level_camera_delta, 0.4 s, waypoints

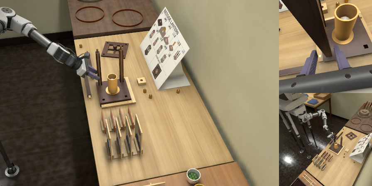R -205 1177 1334, 70 70 16, 23 0 -97, 41. Base. Camera 1275, 2 70 71, 100 -2 0

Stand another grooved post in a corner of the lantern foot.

R413472477488470529486 B500500500
